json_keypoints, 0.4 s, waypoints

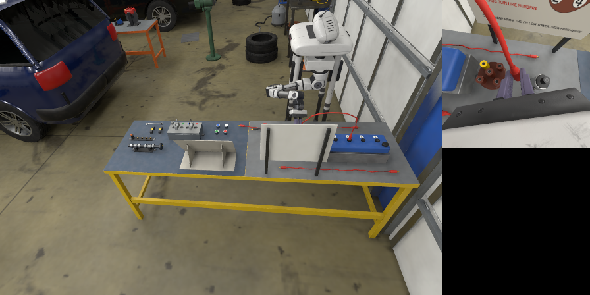R 719 -170 236, 69 4 -72, 29 -93 23, 16. Base. Camera 2076 -403 1356, -70 -17 -69, -15 98 -10
{"arm": {"points": [635.5, -174.7, 321.9, 713.5, -153.5, 231.3, 724.0, -187.1, 239.7]}, "base": [0.0, 0.0, 0.000]}

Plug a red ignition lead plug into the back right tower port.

{"arm": {"points": [650.5, -129.0, 301.8, 742.8, -116.5, 225.4, 744.4, -136.6, 226.8]}}
